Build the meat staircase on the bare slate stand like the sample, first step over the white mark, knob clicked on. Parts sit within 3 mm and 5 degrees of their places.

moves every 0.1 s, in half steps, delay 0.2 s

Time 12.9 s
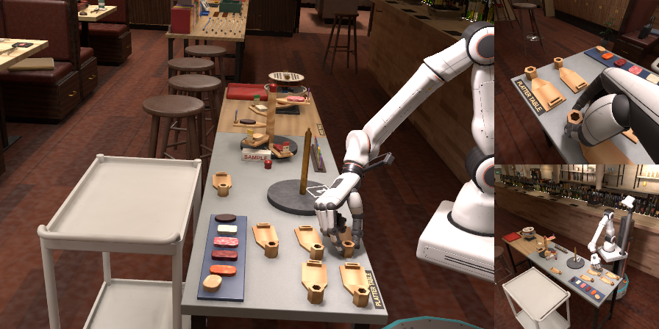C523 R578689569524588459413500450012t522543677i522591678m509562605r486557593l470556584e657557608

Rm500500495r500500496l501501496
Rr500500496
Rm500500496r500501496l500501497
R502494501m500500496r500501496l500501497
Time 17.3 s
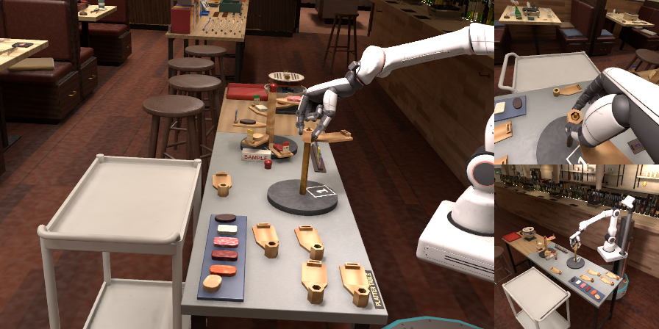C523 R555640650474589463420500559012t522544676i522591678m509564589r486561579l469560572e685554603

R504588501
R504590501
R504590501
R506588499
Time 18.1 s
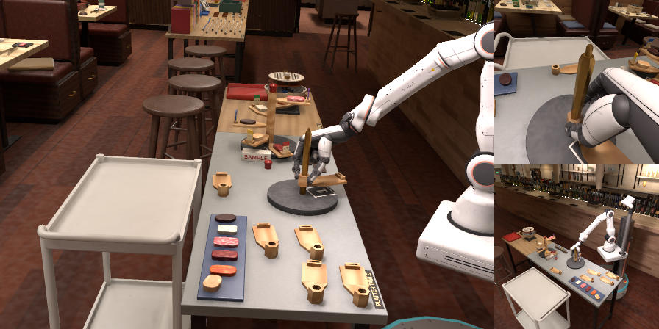C523 R555678650473589463419500559012t522544676i522591678m509564589r486561579l469560572e668555614

Rt502525492
hold
hold
R503504500
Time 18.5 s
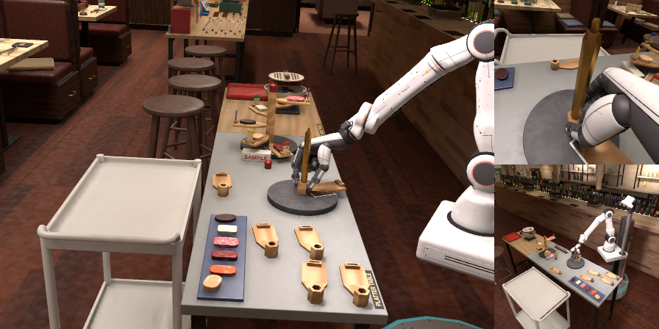C523 R555682650473589464420500560012t522545676i522591678m509564589r486561579l469560572e665556616

R503508500t501519494i502480494
R503508500t501507498i501493498
R503504500t500499500i500501500
Rt500499500
Rt500498500i500501500
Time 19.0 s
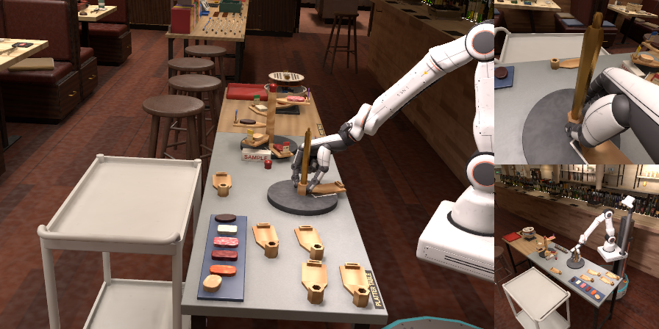C523 R555683650473589464420500560012t522544676i522592678m509564589r486561579l469560572e664557616

Rt500498500i500501500
Rt500493500i500505500m500499502r500499502l500499502
Rt500492500i500508500m500499508
Ri500506500m500499508r500497509l501497507
Rt499497500i499501500m500500509r500498506l502496506
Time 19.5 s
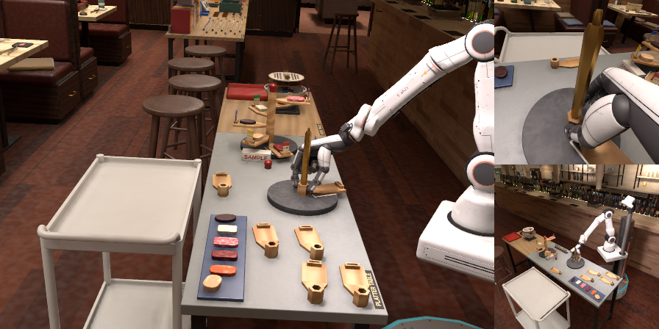C523 R555684650474589464420500560018t522540676i522596678m509564590r486560580l468560572e663557617

R503496502m500499508l501498507
R510484514m500500503r500500503l501499505
R520470527t500499500i500499500m499500503l500501504
R526464533m499500503r500500503l501500503
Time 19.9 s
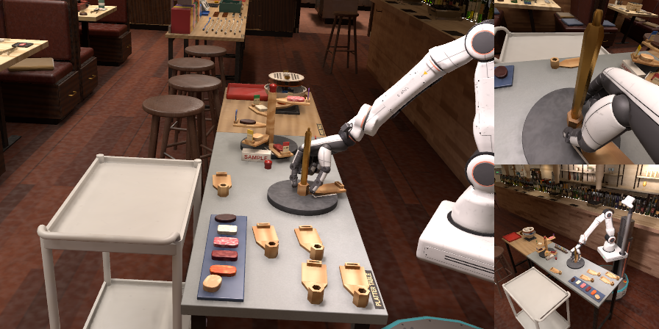C523 R555683650474589464420500560026t521534676i521601678m509562601r486558587l469555580e664557616

R525464537t500502500i500497500r500499505
R525468552501496498500t500508500i500491500m500500502
R525470569504494498500t500511500i500487500
R525476586504492498500t500510501i501488500
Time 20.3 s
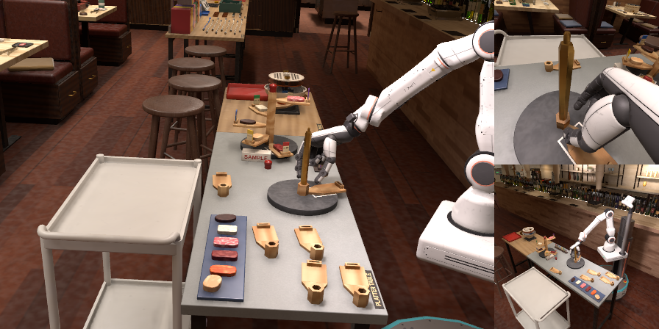C523 R561676658474589464420500560024t521534676i521599678m509562605r486557593l470555584e669555615

R526482596505490496500t500504500
R528488600506490495500t500503500
R529490598508490496500t500502499i500496499r500500499
R529492598508490496500t501509498i501490497m500500497r500501497l500500498
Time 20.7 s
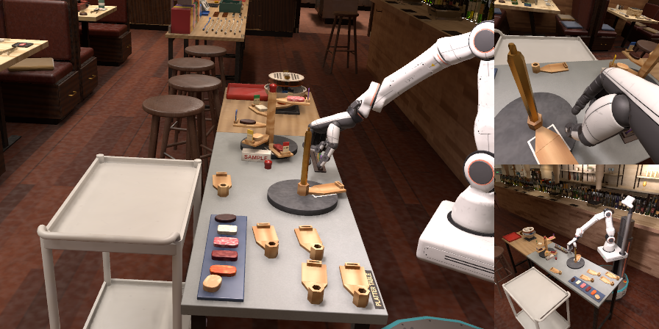C523 R566671675477591465416500555008t521545677i522586678m509562605r486557594l470555584e667556620

R531494602508490496500t500501500i500499500m500500501r500501500l500500501
R531498602508488496500t500506499i500495499m500500498r500501499l500500499
R531500599510488497500t499497501i499506501m500500502r500500502l500500501
R529500598511490495500
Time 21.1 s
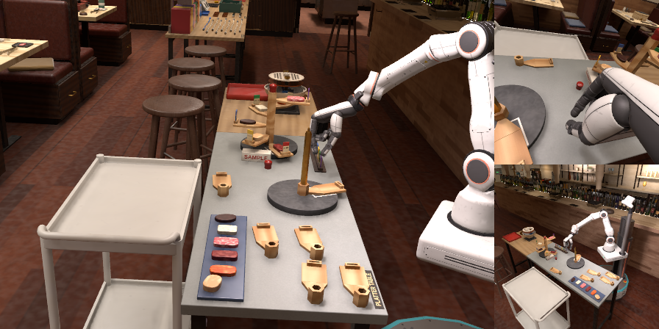C523 R572670697483593469412500548000t522550675i523579677m509562604r486557592l470555584e663560631

R531500599511488495500
R531500599510488497500
R530502597510488497500
R528500600512486496500
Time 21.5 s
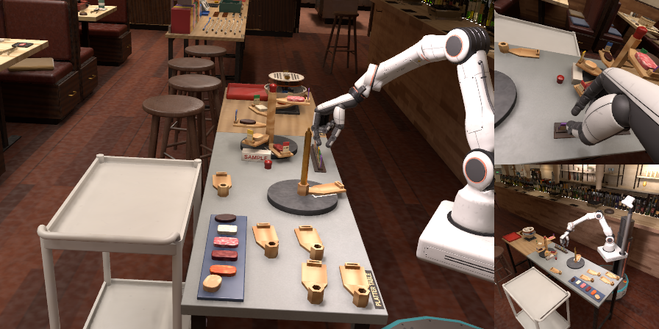C523 R579670720489596473408500539004t521548676i522584678m509562606r486557594l469555584e661566645

R526500599512486496500
R523500596514486498500
R520498597514484498500
R513496592514484498500
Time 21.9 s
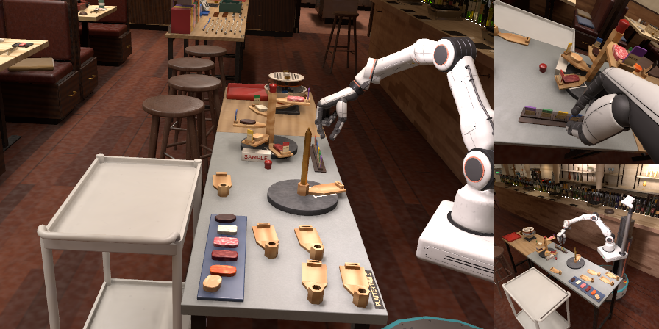C523 R585671742494598480404501529004t521548676i522585678m509562606r486557594l469555585e659576660

R506494585516484499500
R496494575516484499500
R487498564516484499500
R477508550513484499500
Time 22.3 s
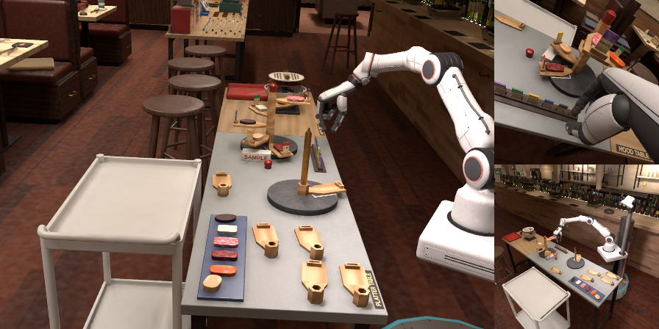C523 R589671764498599489401500517004t521548676i522585678m509562606r486557594l469555585e657591674

R473526532512488501500
R474546516510492500500
R482544505
R490534500
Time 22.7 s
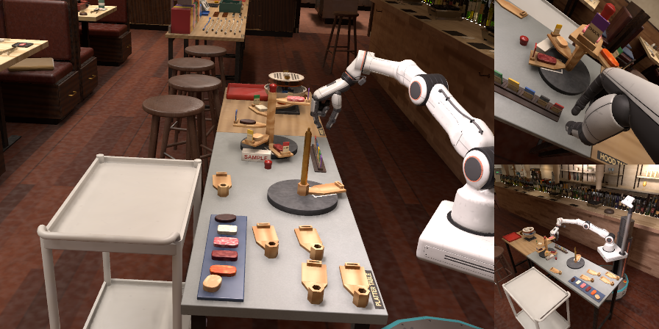C523 R585674776500600497400500506004t521548676i522585678m509562606r486557594l469555585e653610683

R498516499
hold
hold
hold
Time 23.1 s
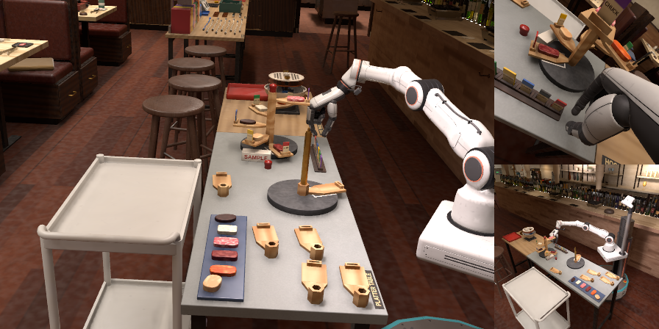C523 R582682777500600499400500504004t521548676i522585678m509562606r486557594l469555585e651614684

hold
R501498496
hold
hold
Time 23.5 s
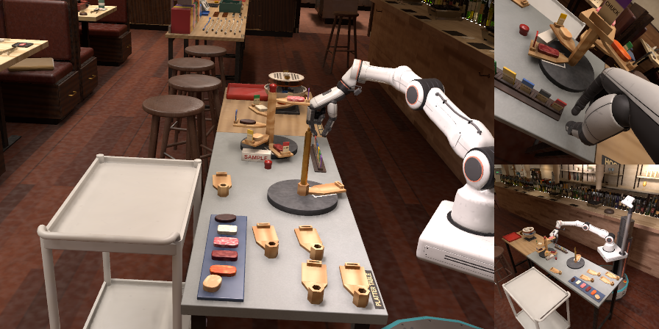C523 R582682777500600500400500504004t521548676i522585678m509562606r486557594l469555585e652613684

R496496495
R486500488500498500500
R478504480
R479504471
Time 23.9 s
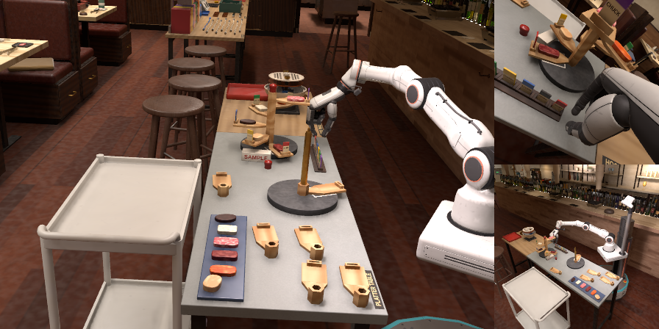C523 R582682776500600500400500504004t521548676i522585678m509562606r486557594l469555585e651612684

R487502466501498498500
R492500465
R496500468t500503500i500499500
R500498476t500505500i500497500
